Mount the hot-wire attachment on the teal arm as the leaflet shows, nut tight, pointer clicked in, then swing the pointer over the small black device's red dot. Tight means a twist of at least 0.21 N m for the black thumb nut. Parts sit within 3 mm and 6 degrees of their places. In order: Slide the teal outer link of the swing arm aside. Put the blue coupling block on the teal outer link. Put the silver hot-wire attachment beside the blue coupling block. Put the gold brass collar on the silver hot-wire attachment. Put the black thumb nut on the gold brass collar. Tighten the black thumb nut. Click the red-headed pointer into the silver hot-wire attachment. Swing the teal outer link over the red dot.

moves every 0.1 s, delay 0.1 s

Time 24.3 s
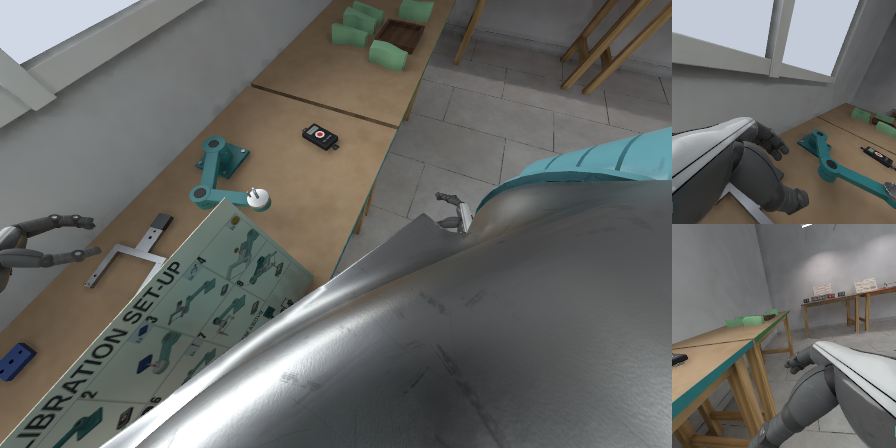C563 R571643334436558551556489582096t515488623i521606624m504606625e601575235 L381598294566558548558500419056t515489625i521418626m504418625e383559183 E464563

B469521498
B481512499
hold
hold
hold
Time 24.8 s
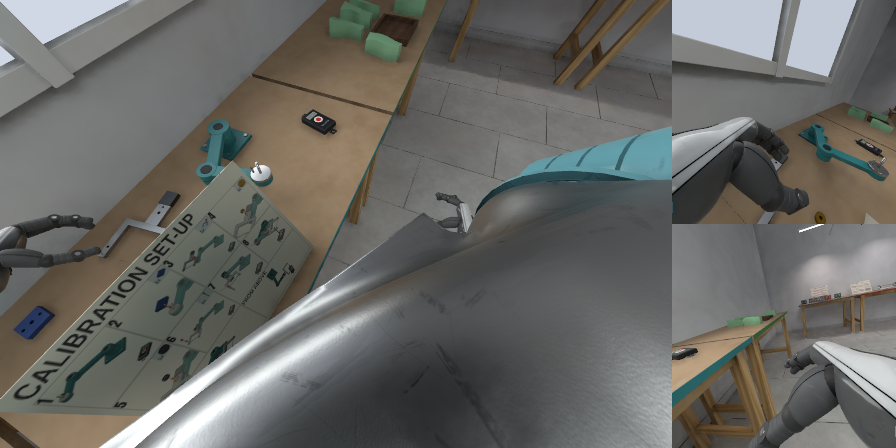C563 R572643335437558551556488582096t515488623i521606624m504606625e601575236 L381597294566557548558501419056t515489625i521418626m504418625e383559184 E464563

hold
hold
hold
hold
E506497
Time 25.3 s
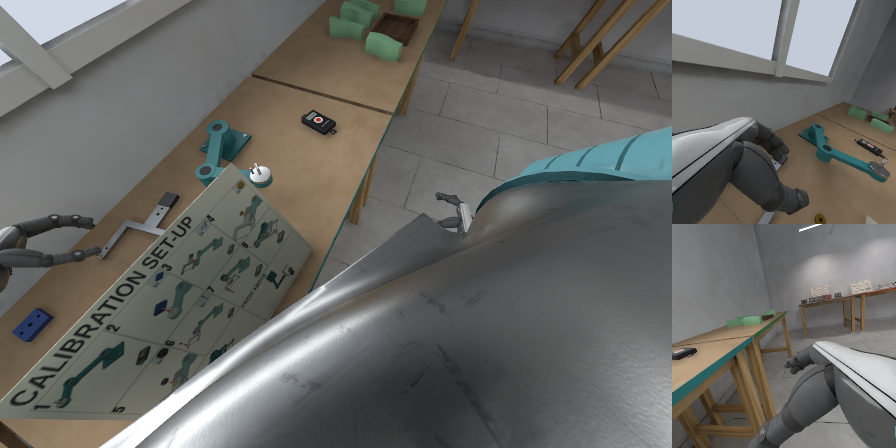C563 R572643334437558551556489582096t515488623i521606624m504606625e601575235 L381598294566557548558501419056t515489625i521418626m504418625e383559183 E464563

E527488
E558473
E592458
E618446
E631440
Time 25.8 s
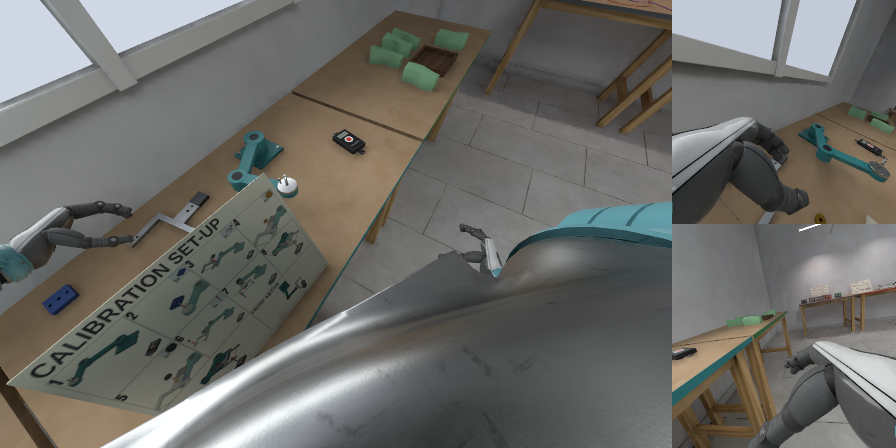C558 R590644316448558563571488569096t515488623i521606624m504606625e599577213 L395599315575557534541501409056t515489625i521418626m504418625e375561206 E476558

E630440
E613448
E584461
hold
hold
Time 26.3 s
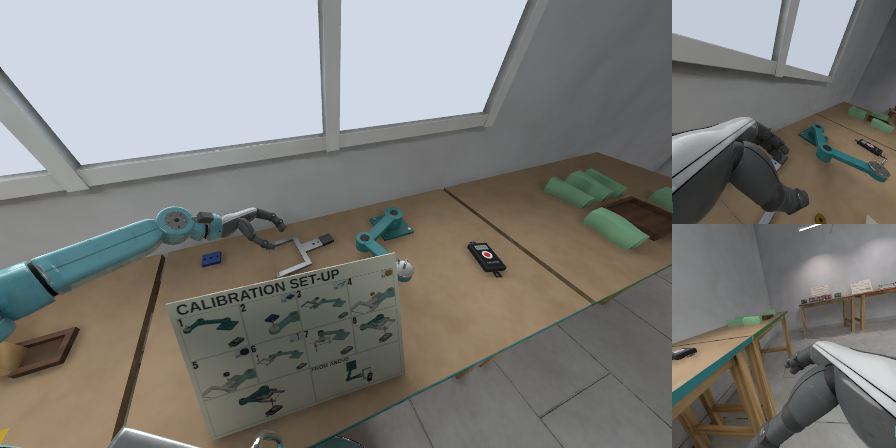C541 R622650242496558581599488513096t515488623i521606624m504606625e567582154 L466605358580557482477501403056t515489625i521418626m504418625e384566283 E513541

hold
hold
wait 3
Li500499500
Lt500503501i499495501m500507497
Lt500511501i498487501m500526485
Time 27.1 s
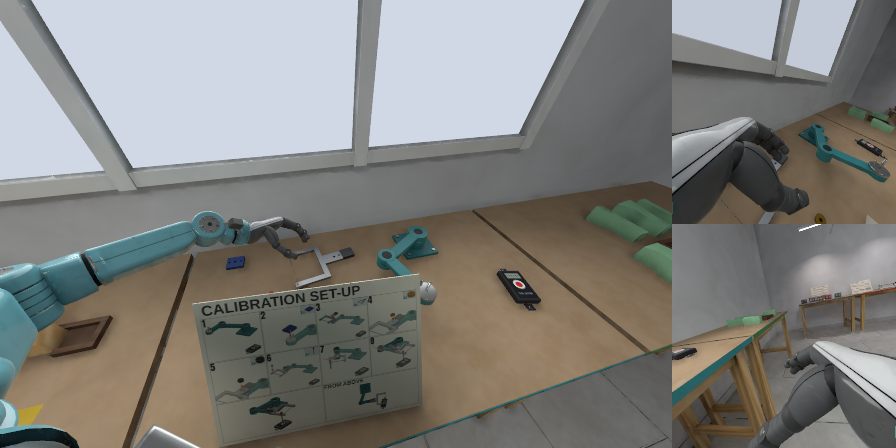C539 R623650232503558581599488505096t515488623i521606624m504606625e561583149 L476605360578557476470501405056t515489625i521418626m504418625e388567291 E517539

Lt500518499i496483499m501535466
Lt500519498i495483497m502527460
Lm502513466
Li498494498m501504482
Lm500501492
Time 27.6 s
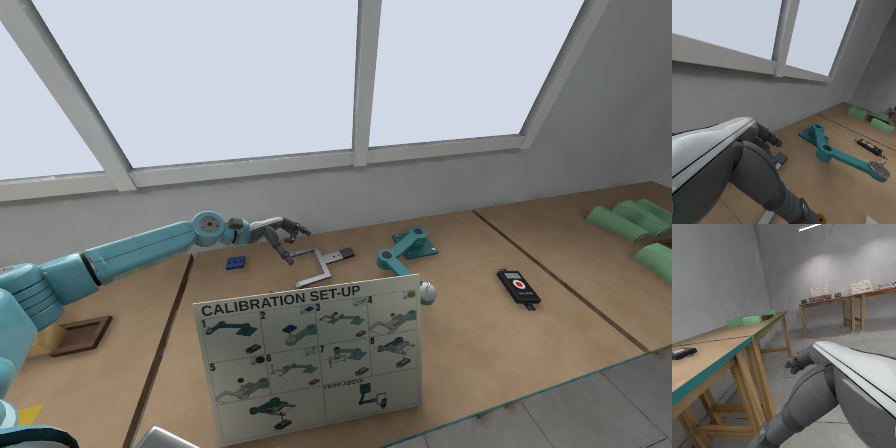C539 R623650232503558581599488505096t515488623i521606624m504606625e561583149 L476605360578557476470501405070t515511623i515396624m506456579e388567291 E517539

Li500499500
Lm500500499
hold
hold
L491504504502498507500t500492501i500504501
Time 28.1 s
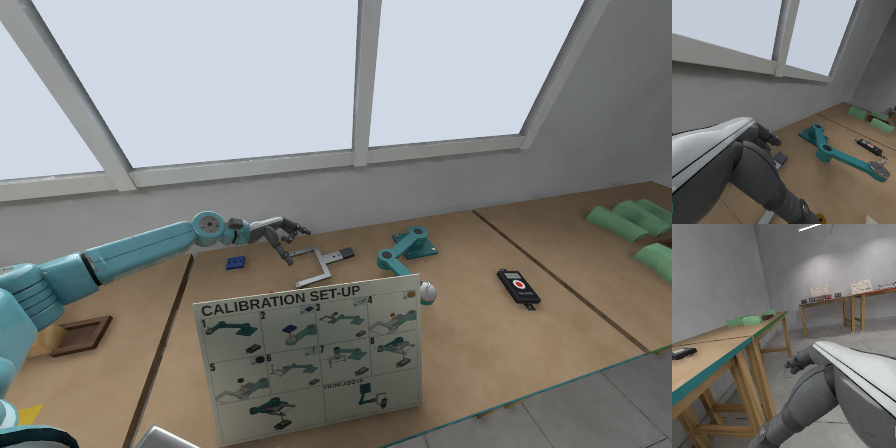C539 R623650232503558581599488505096t515488623i521606624m504606625e561583149 L475605360578557476470501405072t515512623i515394624m506456574e388567291 E517539

L482508507504495514500t500486502i500509502
L478508509505494517500t500485501i500511501
L478509509504494517500t500488500i500513500
L478509509504494517500t500501500i500503500
L478510509503494518500t500490500i500512501m500500498
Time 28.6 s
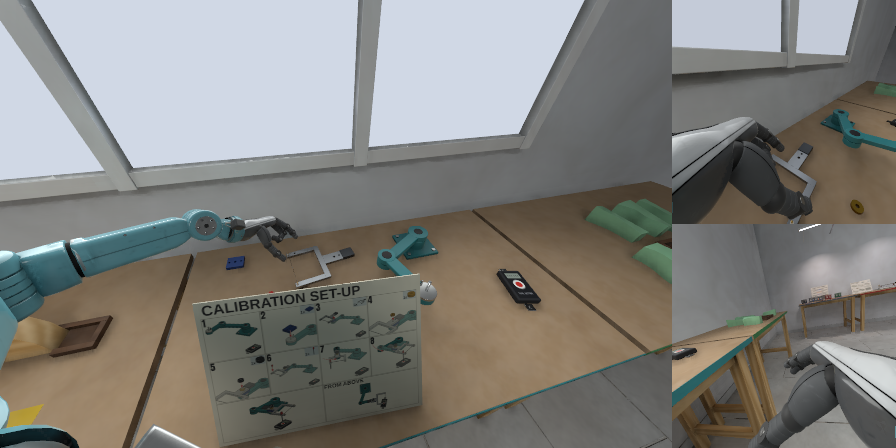C539 R623650232503558581599488505096t515488623i521606624m504606625e561583149 L466610364563576486478500402047t515495625i515409625m506456574e386561291 E517539

L478510510503494518500t500497500i500503500m500501500
L478510510503494518500t500493500i500507500m500500499
L478510510503494518500t501481498i501519498m500500498
L479510510502494518500t500502500i500499500m500500501
L479510510502495518500m500500501
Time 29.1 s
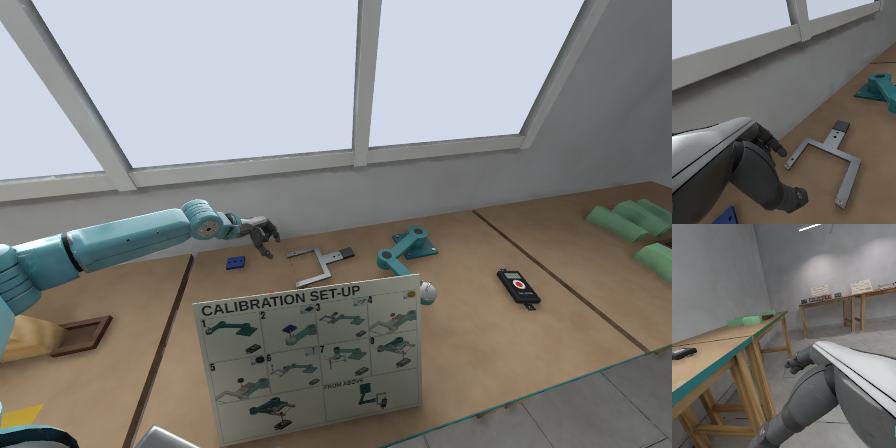C539 R623650232503558581599488505096t515488623i521606624m504606625e561583149 L453616370537593496489500401027t515482624i515425625m506456572e386558292 E517539

L479510510501494518500
L479510510501494518500
L479511510501494518500
L479511510500494518500
L479511511500494518500
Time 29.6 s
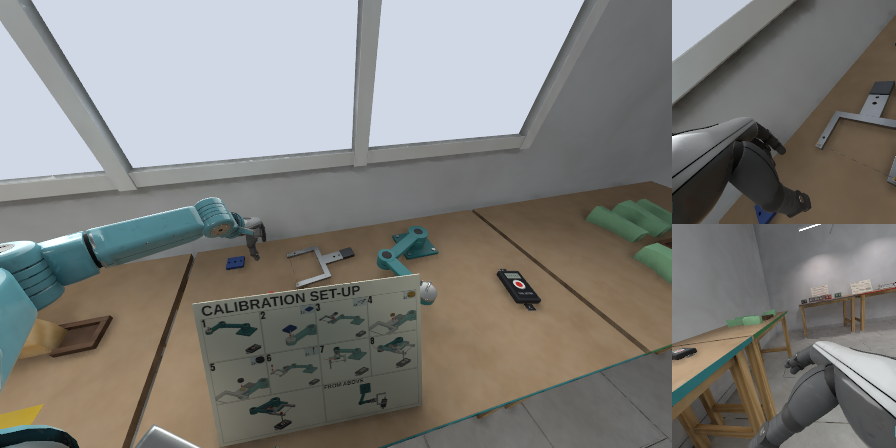C539 R623650232503558581599488505096t515488623i521606624m504606625e561583149 L441622375506600500500500400043t515493625i515414626m506457574e389560296 E517539

L480511511500495518500e514503513
L480512510499495519500
L479511511499494518500
L479512511498494518500
L479513511498494518500
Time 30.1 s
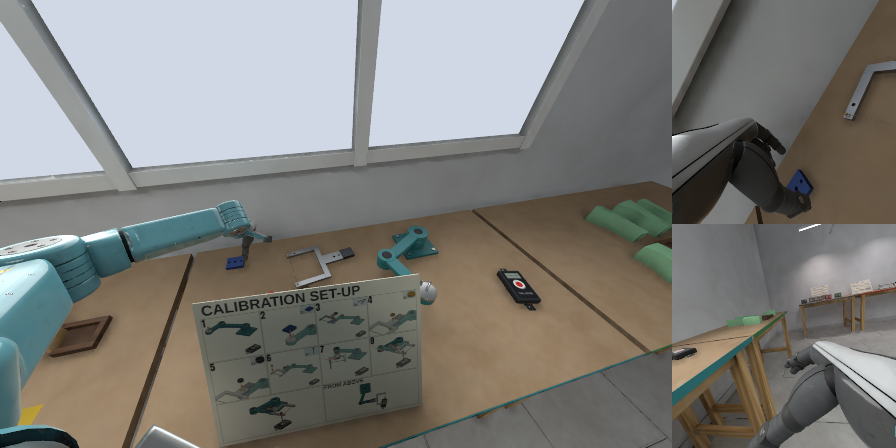C539 R623650232503558581599488505096t515488623i521606624m504606625e561583149 L428627381474596497510500401043t515493625i515414626m506457574e397563302 E517539

L479514511498494518500
L478518510498495517500
L479523509497495516500
L483524506498496512500
L489521503499498506500
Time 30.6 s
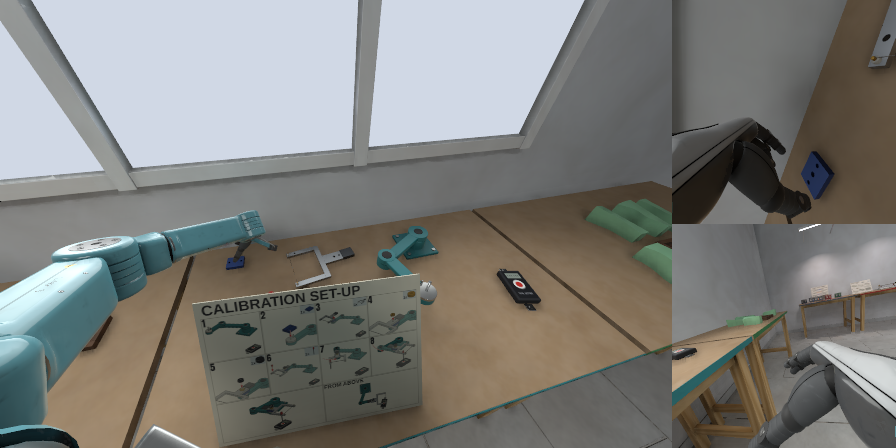C539 R623650232503558581599488505096t515488623i521606624m504606625e561583149 L416636386447584489520500402043t515493625i515414626m506457574e409568308 E517539

L494513501
L498506500500500501500
hold
hold
hold
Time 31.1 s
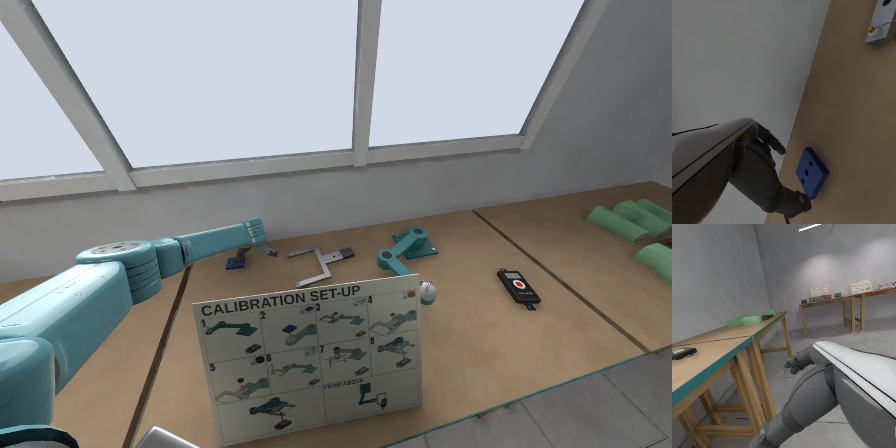C539 R623650232503558581599488505096t515488623i521606624m504606625e561583148 L414641386444582488521500402043t515493625i515414626m506457574e414571309 E517539

Le499496501
hold
Le500494502
hold
hold
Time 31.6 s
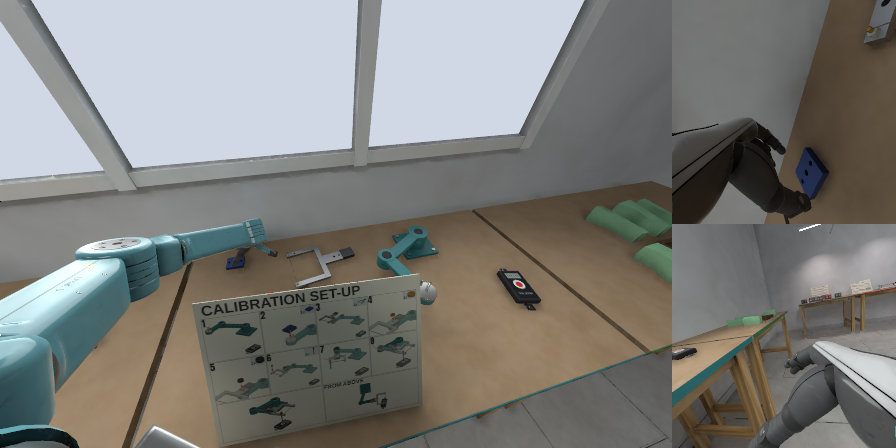C539 R623650232503558581599488505096t515488623i521606624m504606625e561583149 L414641386444582488521500402043t515493625i515414626m506457574e414570310 E517539

hold
L498507499
L496513498
L495516498
L496514498
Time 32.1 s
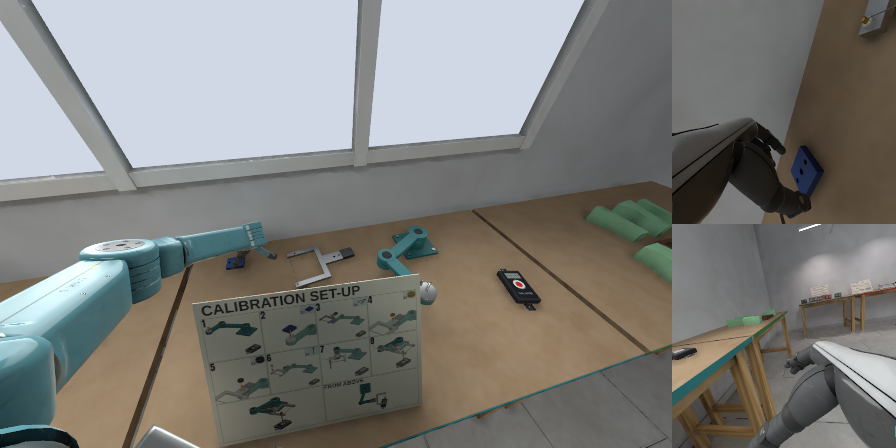C539 R623650232503558581599488505096t515488623i521606624m504606625e561583149 L413644386444582488521500402043t515493625i515414626m506457574e414571310 E517539

L497512499
L498509499
L499505500
hold
hold
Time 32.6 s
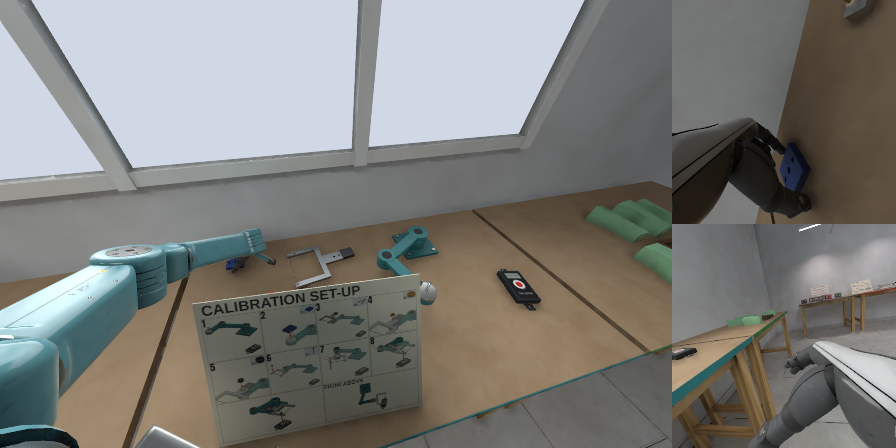C539 R623650232503558581599488505096t515488623i521606624m504606625e561583149 L412649385444582488521500402043t515493625i515414626m506457574e416573309 E517539

Lt500499500i500502500
Lt500497500i500504500
hold
Lt500497500i500504500
Lt500497500i500504500
Li500504500
Lt500497500i500505500
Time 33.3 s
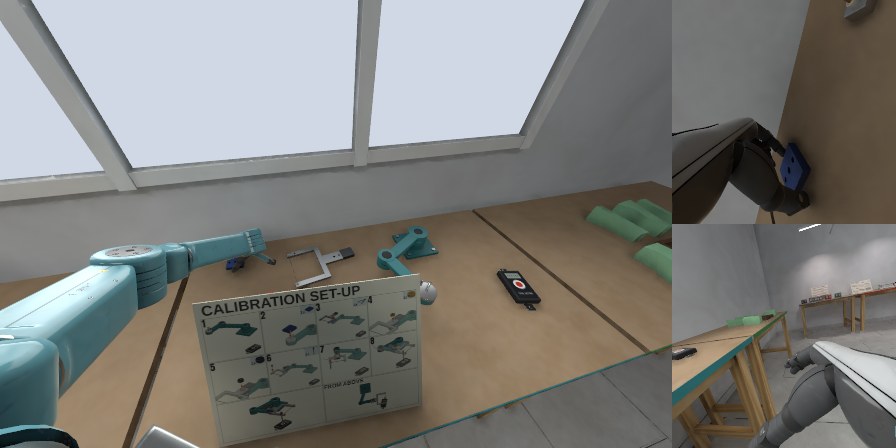C539 R623650232503558581599488505096t515488623i521606624m504606625e561583149 L412649385444582488521500402037t515490625i515419626m506457574e416573309 E517539

Lt500497500i500505500
Lt500497500i500506500
Lt500496500i500506500
Lt500496500i500503500
Lt501494499i501507499
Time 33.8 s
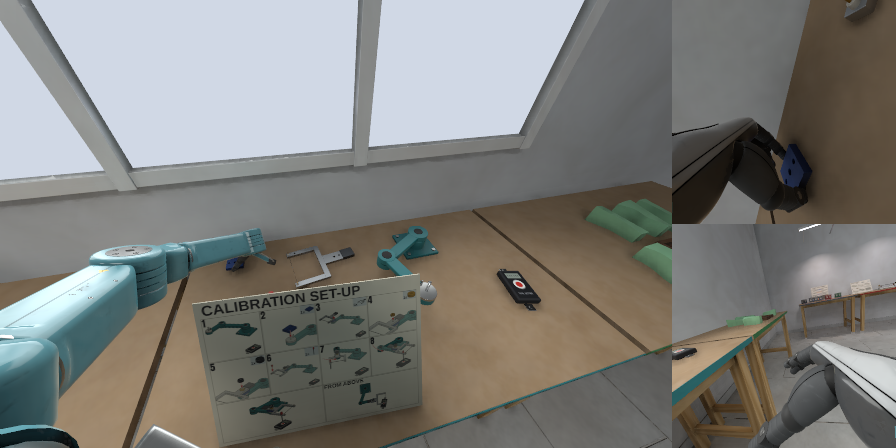C539 R623650232503558581599488505096t515488623i521606624m504606625e561583149 L412649385444582488521500402030t515486625i515426626m506457574e416573309 E517539

Lt501486498i502514497m500500497
L500496500t501480496i502521494
L500490500i502520495m500500497
L502479499t501479496i502521495m500500497
L506468498500502500500m500500497
L515461495500504500500m500500497
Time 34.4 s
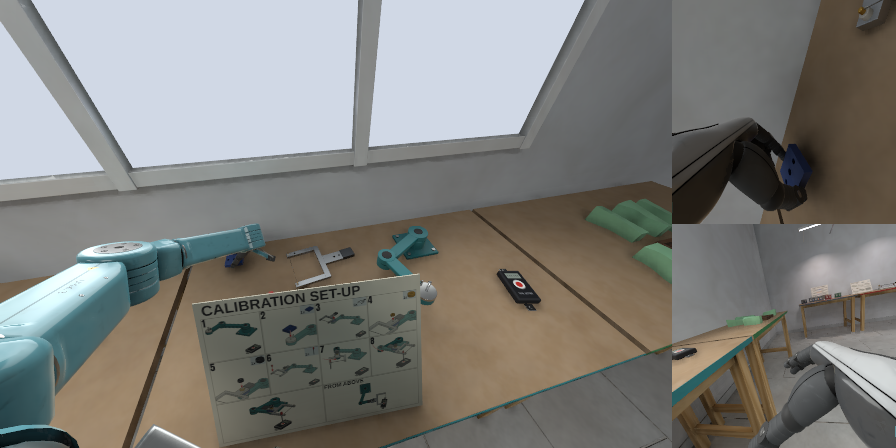C539 R623650232503558581599488505096t515488623i521606624m504606625e561583148 L412643385444582488521500402028t515485624i515428625m506456570e414571309 E517539

L527460491500506500500
L536463488499508500500m500500497e491483502
L540464488499509500500e495484503
L542466487499510500500e500487504
L543468486500510500500m500499497e503490505
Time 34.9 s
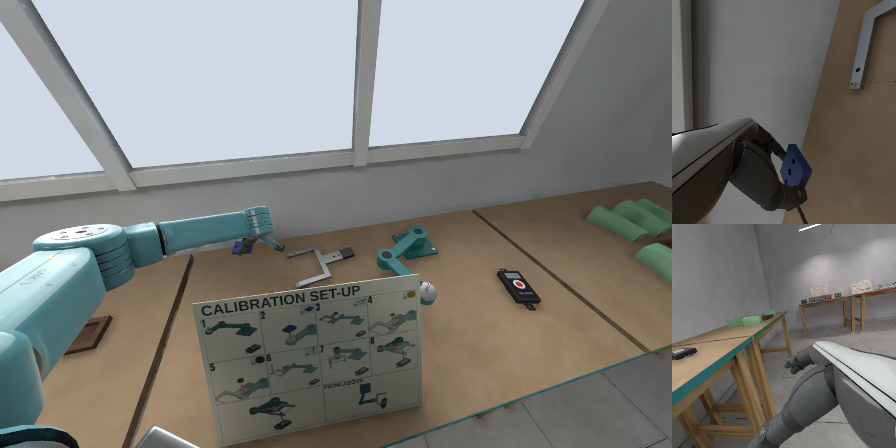C539 R623650232503558581599488505096t515488623i521606624m504606625e561583149 L428623380443582496507500400028t515485624i515428625m506456566e406563309 E517539

L544470486500510500500
L545472486499510500500
L546472486499510500500
L547475485500511500500
L548478485500511500500e520493511
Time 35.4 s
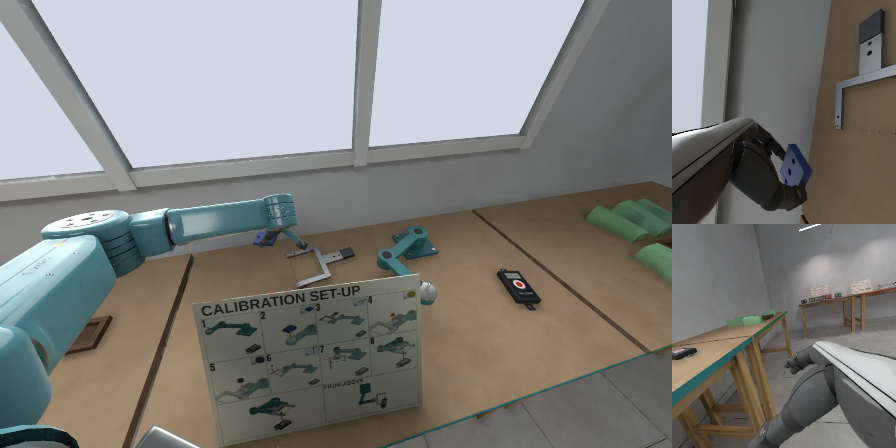C539 R623650232503558581599488505096t515488623i521606624m504606625e561583149 L452608373443582507488500401028t515485624i515428625m506455563e410559312 E517539

L548480484499511500500
L549481484499512500500
L550484484500512500500
L550486484500512500500
L551488484500512500500e531496508
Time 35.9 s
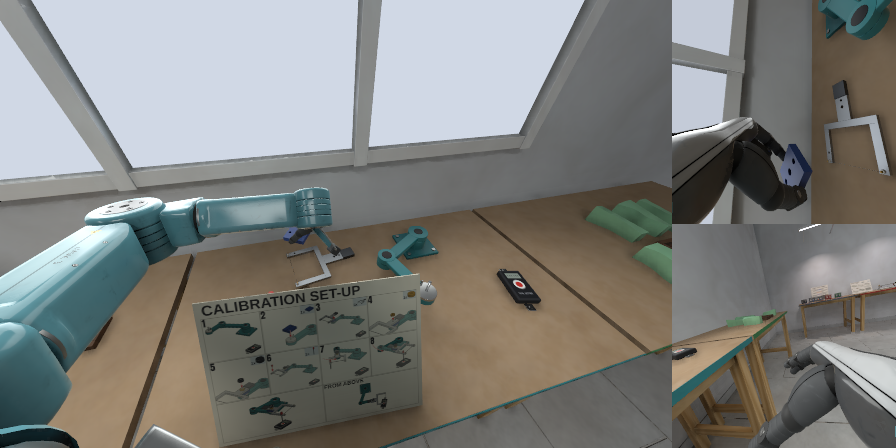C539 R623650232503558581599488505096t515488623i521606624m504606625e561583149 L477598365446582519467500405028t515485624i515428625m506455563e422556317 E517539

L551489484500512500500e534494507
L551492484500512500500e535495506
L551494484500512500500
L552496483500513500500
L552498483500513500500
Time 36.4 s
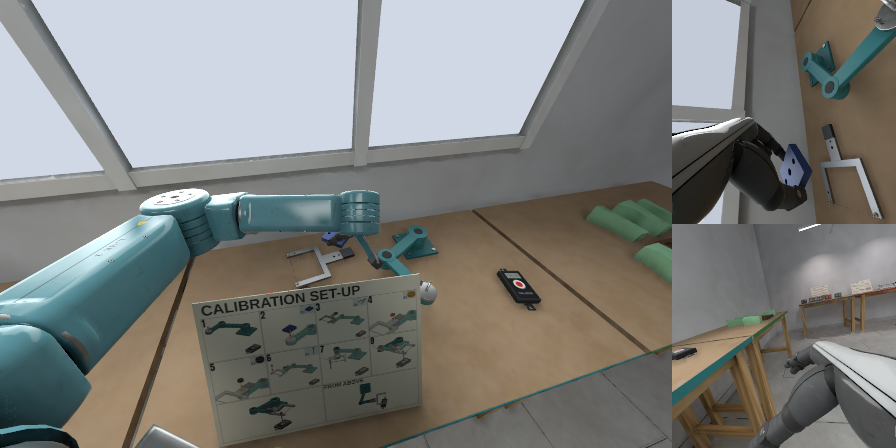C539 R623650232503558581599488505096t515488623i521606624m504606625e561583148 L504593357451582530448500415028t515485624i515428625m506455563e440554321 E517539

L551501483500513500500
L551505484500512499500e536500495
L551508484500512499500
L550510484500513500500
L550514484500513500500
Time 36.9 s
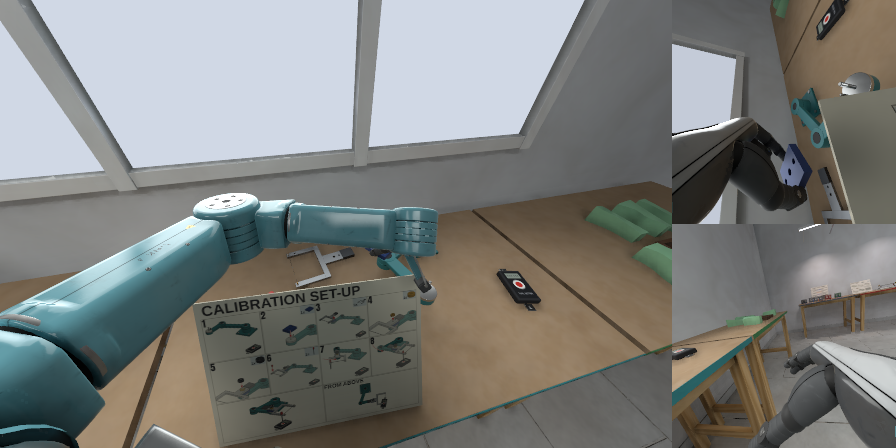C539 R623651232503558581599488505096t515488623i521606624m504606625e561583149 L532596349459582540430500429028t515485624i515428625m506455563e460555319 E517539

L549518484500512499500
L548521484500512499500
L543521486500511499500e529506485
L536522488500509499500
L526521492500507499500
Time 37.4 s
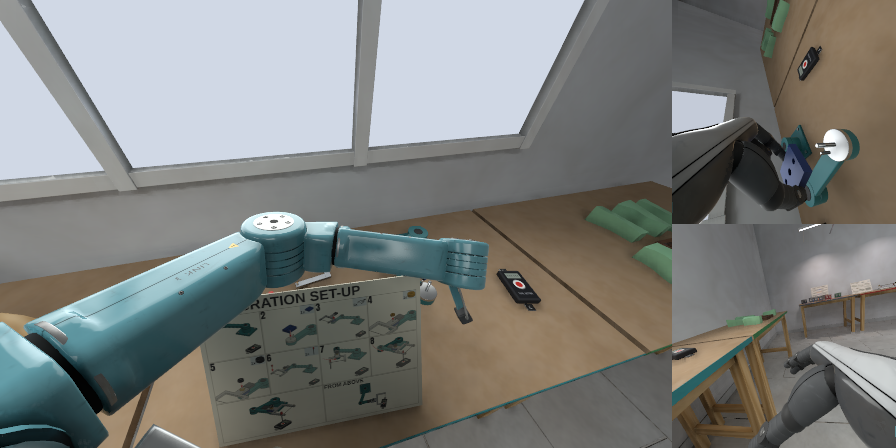C539 R623650232503558581599488505096t515488623i521606624m504606625e561583149 L556605341468582548417499445028t515485624i515428625m506455563e478559311 E517539

L515519495
L507514498500502500500
hold
Lt500479496
hold
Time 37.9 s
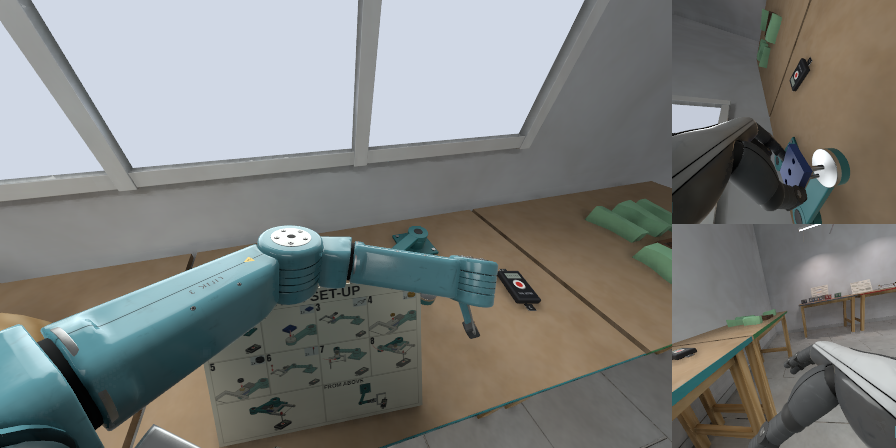C539 R623650232503558581599488505096t515488623i521606624m504606625e561583149 L563612339470582549414499449028t515485624i515428625m506455563e484562307 E517539

hold
L500502500500501499500
L499504500
L499505500
hold
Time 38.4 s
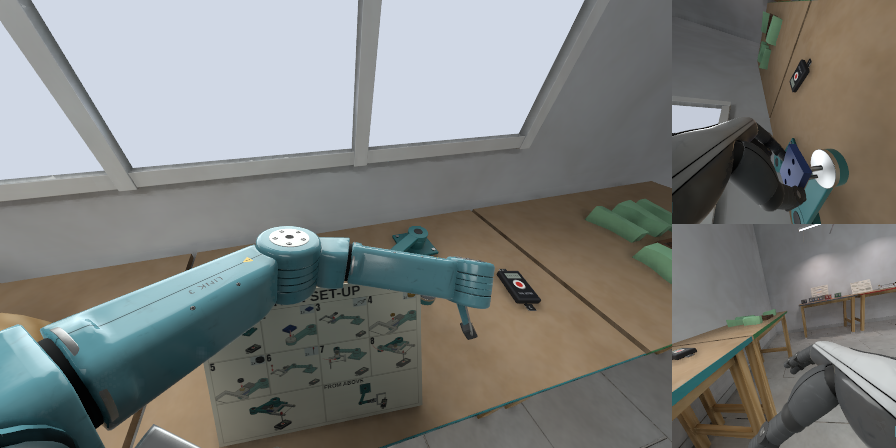C539 R623650232503558581599488505096t515488623i521606624m504606625e561583149 L563613339472582550413500450028t514484624i515428625m506455563e483563307 E517539

L500503500
L500504500
L500506500
L500506500
L500505500
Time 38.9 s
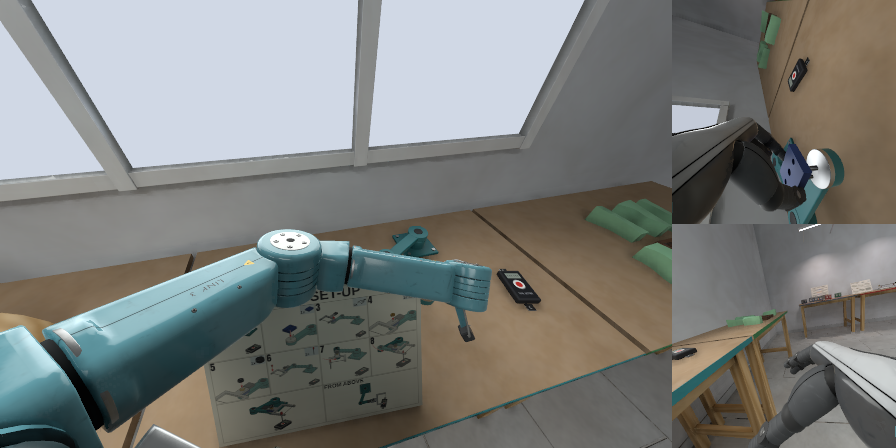C539 R623650232503558581599488505096t515488623i521606624m504606625e561583149 L562616339471582550414500450028t514484624i515428625m506455563e483564306 E517539

L500505500
L500505500
L500506500
L500506500
L500505499
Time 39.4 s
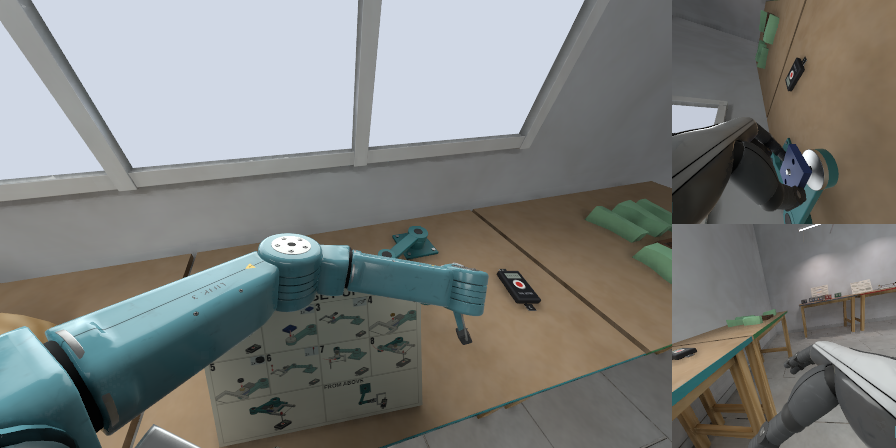C539 R623650232503558581599488505096t515488623i521606624m504606625e561583149 L562619340472582549414500450028t514484624i515428625m506455563e483566306 E517539

L500505499
L500505500
L500506500
L500506500e499509496
L500506500e499510496
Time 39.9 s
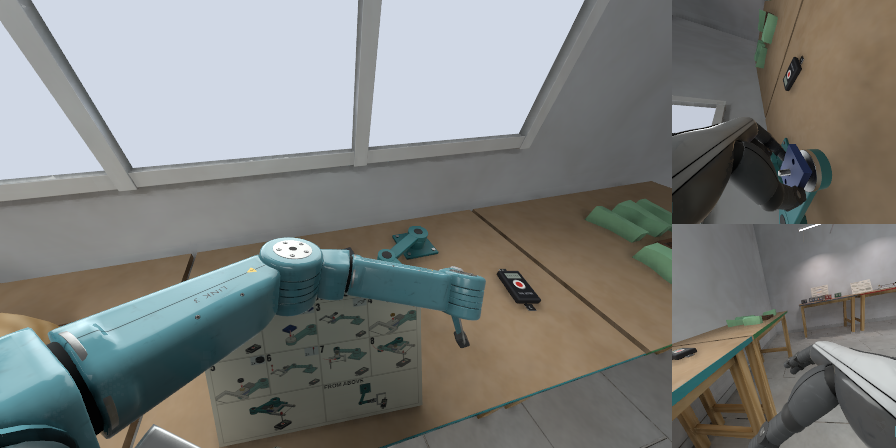C539 R623650232503558581599488505096t515488623i521606624m504606625e561583149 L562621339472582550413500450028t514484624i515428625m506455563e483567305 E517539

L500505500
L500505500
L500505500
L500504500
L500502500
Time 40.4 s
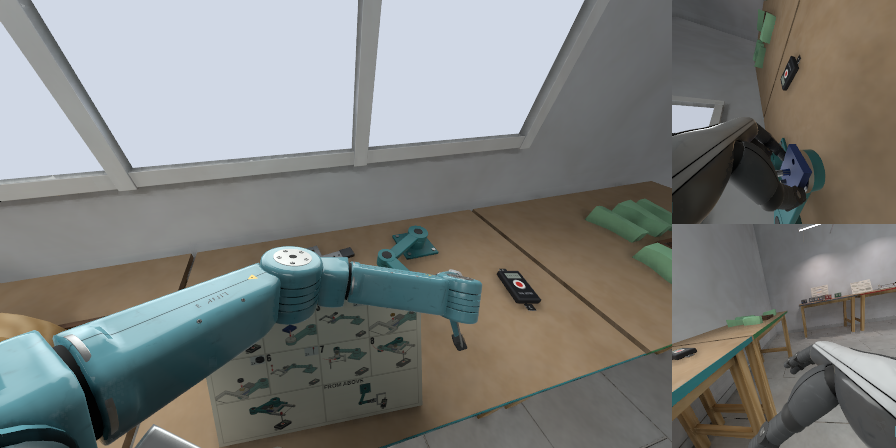C539 R623650232503558581599488505096t515488623i521606624m504606625e561583149 L562624339472582550413500450028t514485624i515428625m506455563e483570303 E517539

hold
hold
R501493506500498500500 L500501500500501500500t501489499i501511498
R503486512501496501500 Lt501500500i501500500
R504484515501494501500 L500501500500500500500t500501500i500499500
R504487517501493501500 L500501500500499500500t500501500i500499500
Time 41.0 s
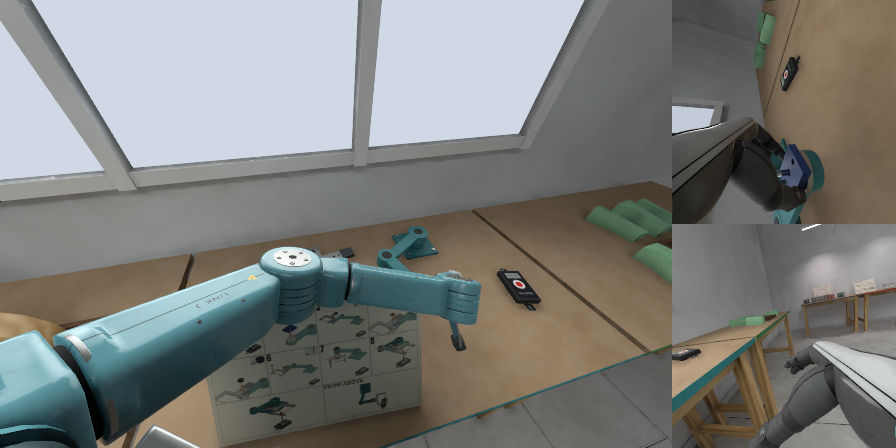C539 R623648234500558582599489508096t515488623i521606624m504606625e562582148 L563624339472582550413501451029t514485624i514427626m506455563e483570304 E517539

R505493521501492502500 Lt500502500i500498500
R506498525502491502500 L500499501t500503500i500498500
R507501527502490502500 L500495501t501508500i501489500m500501504
R507502527501489502500 L500489500i501489500m500501507
R507502528501489501500 L497479500498500499500t501504500m500502507
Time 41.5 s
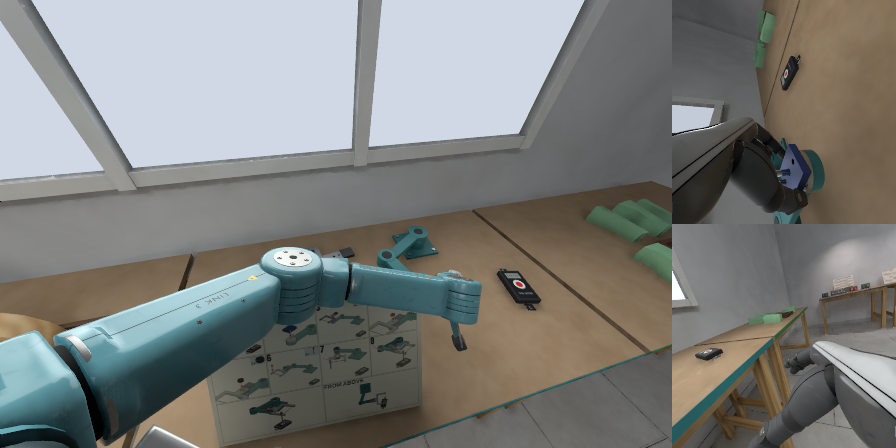C539 R625644246486555582597491522096t515488623i521606624m504606625e578581150 L562624339472582550414501450036t514490624i515422626m506456564e483570304 E517539

R508502529501490501500 L493470501496500498500t501500500i500497500m500500506
R510500529500491500500 L483462504491499495500m500500505e476483521
R511497528499492498500 L475457506486498492500e465479526
R511495527498493496500 L469456507484497490500e459480525
R511493527498494496500 L468458506483497490500
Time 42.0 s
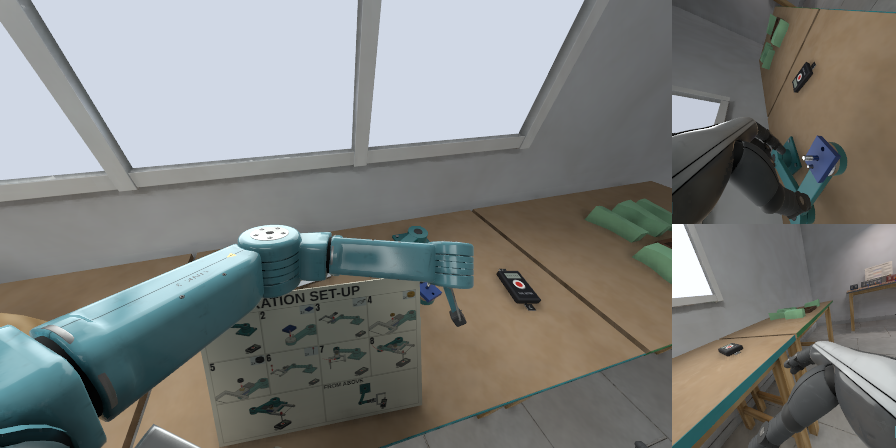C539 R629645261471554579592491539096t515488623i521606624m504606625e599579161 L556608340477589539414501449043t515493624i515413626m506457574e473563312 E517539

R509488526498495496500 L468460506483497490500
R505483525499495498500 L469462506483497490500
R502480524499495499500 L468463506483497490500
R501479523499496499500 L468464506483497490500
R500479523499496500500 L468466506483497489500
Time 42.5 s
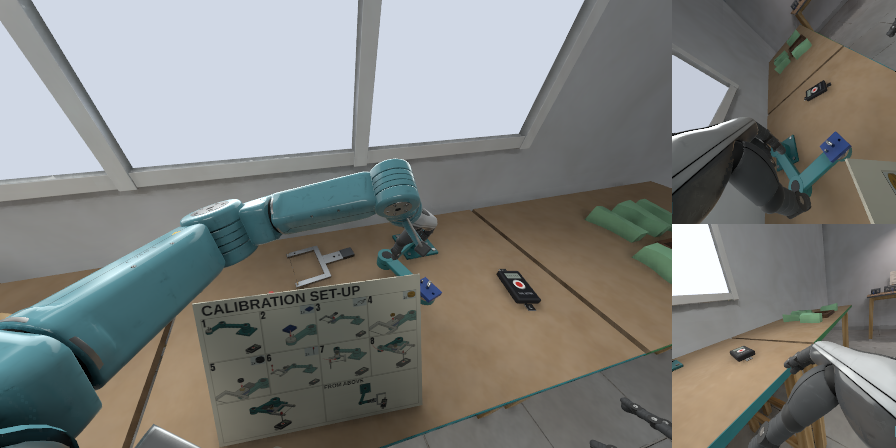C539 R633637275466558574586488549096t515488623i521606624m504606625e607579169 L539586342496600508417501444043t515493624i515413626m506457574e449558320 E517539

R498479522499495501500 L468467506484497489500
R497478522499495502500 L468468506484497489500
R497478522499496502500 L468468506484497489500
R497478522499496502500 L468469506484497489500
R496478522499495502500 L468470506484497488500
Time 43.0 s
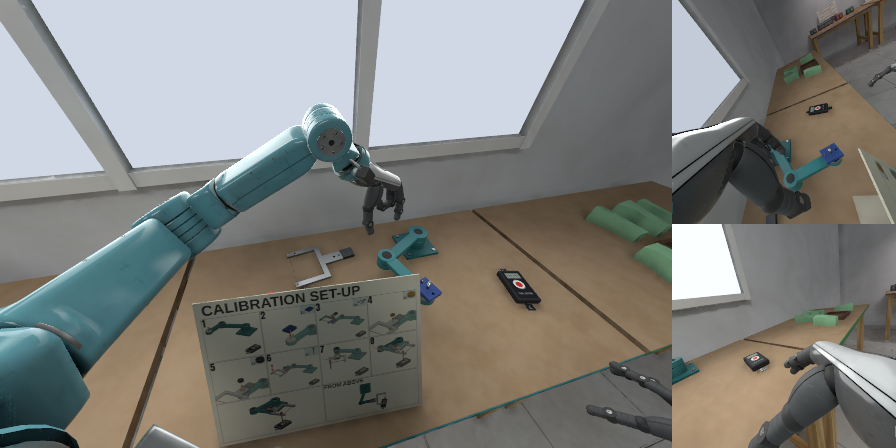C539 R631627286459559570583491556096t515488623i521606624m504606625e612577173 L525570344514597482420501440043t515493624i515413626m506457574e436557320 E517539

R496478521499495503500 L469471506484497488500
R496478522499495503500 L468472506485497488500
R496478522499495502500 L468473505485498488500
R496478521499496502500 L468475505485498488500
R496480519499496502500 L469476505485497488500
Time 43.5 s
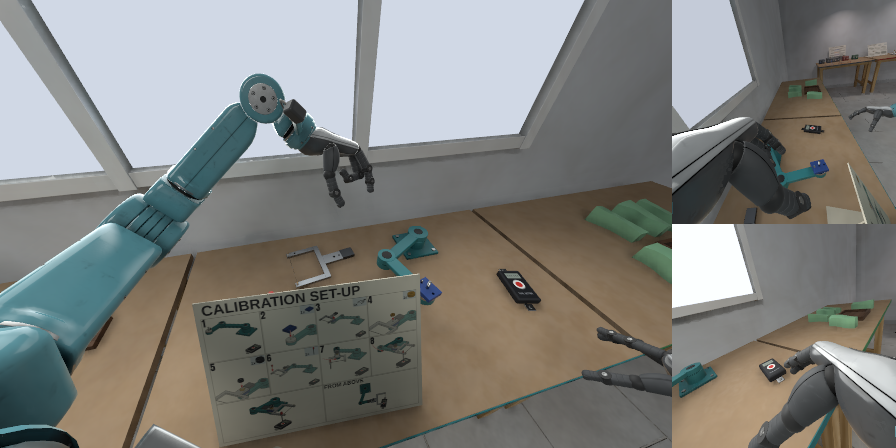C539 R629615297451558565578495563096t515488623i521606624m504606625e621571182 L509554346536583458423501436043t515493624i515413626m506457574e424557318 E517539

R496482517499496502500 L469477505485497488500e481500494
R497484516499497502500 L470478505486498488500e482500493
R497486514499497502500 L473480504487498489500
R499491509 L483488502492499493500
R500497503 L494496501
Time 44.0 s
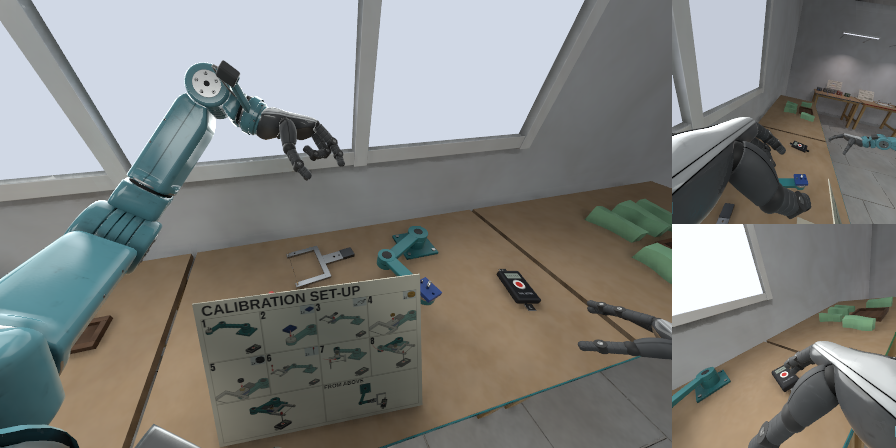C539 R627606306445557560574500568096t515488623i521606624m504606625e627564190 L494541348554560441427500432043t515493624i515413626m506457574e415557314 E517539

hold
hold
hold
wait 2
L501500500
hold
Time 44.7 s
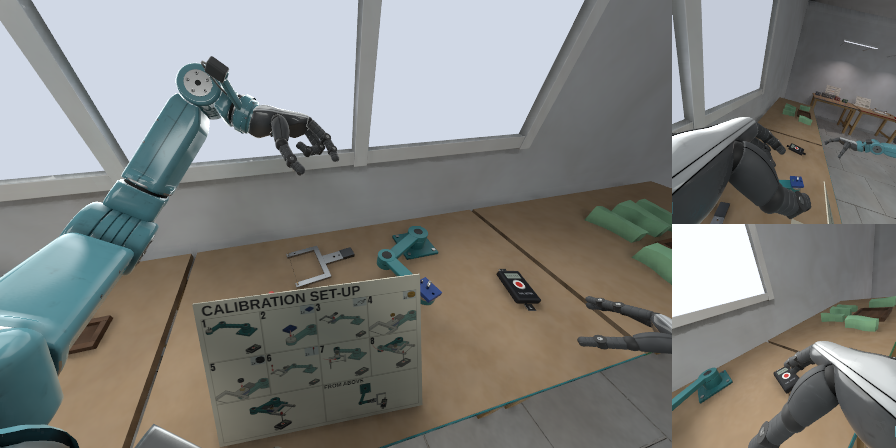C539 R627605307444557560573500568096t515488623i521606624m504606625e628563191 L492540348556558440427500432043t515493624i515413626m506457574e414558314 E517539

hold
hold
B501498503
B501494510
L501501501 B502488522
B503481533
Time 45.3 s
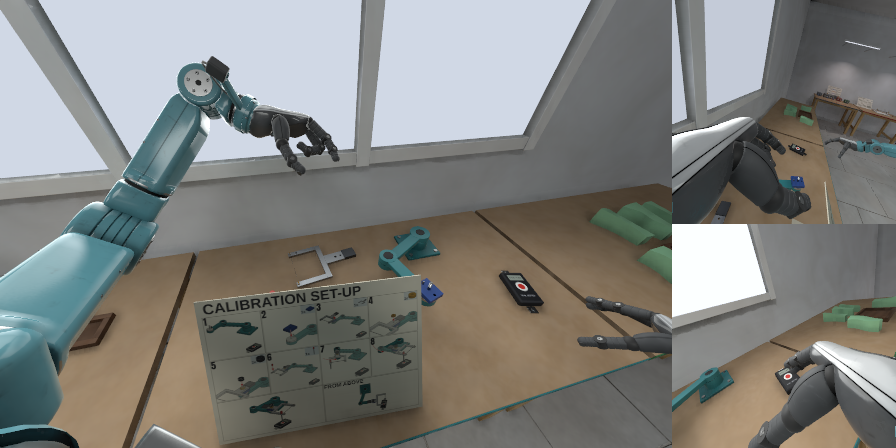C539 R627605307444558560573500568096t515488623i521606624m504606625e628563191 L492540348556557440427500432043t515493624i515413626m506457574e414558314 E517539

L501500500 B505475544
B506471553
B507467561
B508463567
B509460572
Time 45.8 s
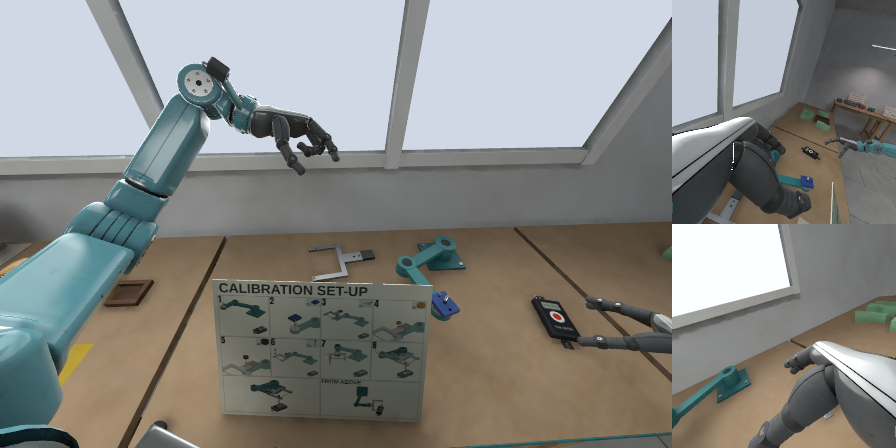C539 R627605307444558560573500568096t515488623i521606624m504606625e625563188 L492540348556558440427500432043t515493624i515413626m506457574e415558317 E517539

B509458576
B509457577
B509458577
B509459575
B509461571
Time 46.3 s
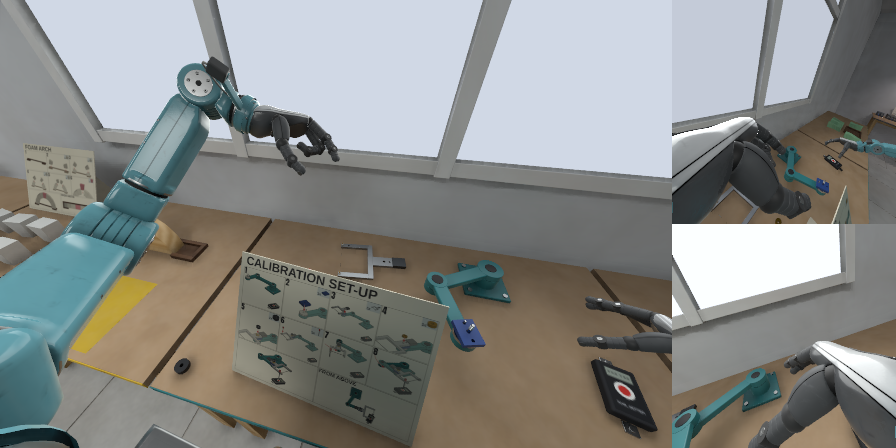C539 R627605307444557560573500568096t515488623i521606624m504606625e624563188 L492540348556558440427500432043t515493624i515413626m506457574e415558317 E517539

B508464565
B507468558
B505473550
B504478540
B503484530
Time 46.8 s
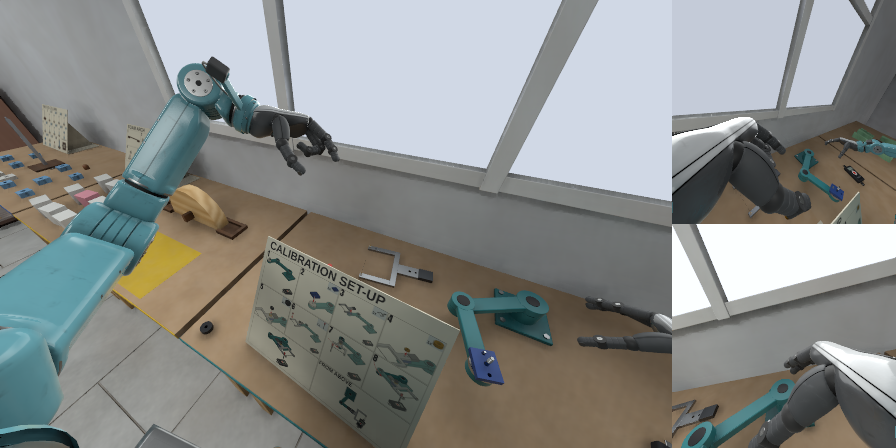C539 R627605307444558560573500568096t515488623i521606624m504606625e626563189 L492540348556558440427500432043t515493624i515413626m506457574e414558316 E517539

B502490519
B500496508
hold
hold
hold
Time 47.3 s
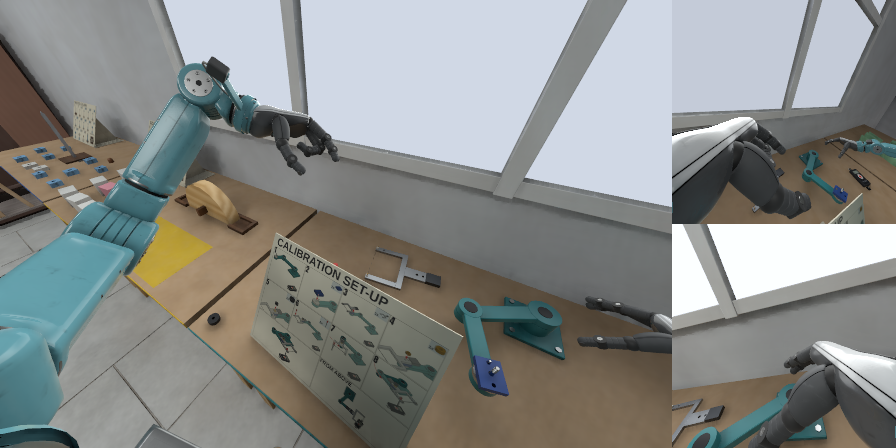C539 R627605307444557560573500568096t515488623i521606624m504606625e628563191 L492540348556558440427500432043t515493624i515413626m506457574e414558314 E517539

hold
hold
hold
R500503500 L500503500
R500510500e498516499 L500510501e505515502
R500518501e496529499 L500519501e508528505
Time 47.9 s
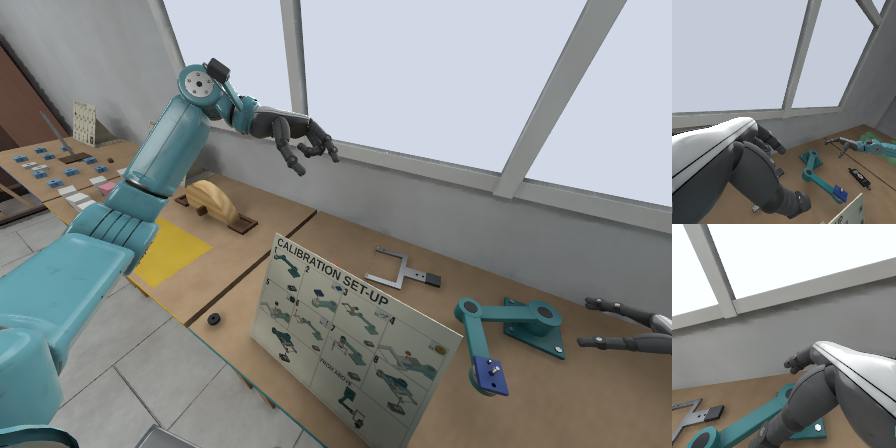C539 R627606307444558560573500568096t515488623i521606624m504606625e627563191 L492541348556558440427500432043t515493624i515413626m506457574e414558314 E517539

R500526501e495536499 L501526501499500500500e508534505
R501527501e494537500 L501527501e505532504
R500526499e493537499 L500525500e504530504
R500522499e493536499 L499521499e504528505
R500515500e493534499 L500515499e504524506
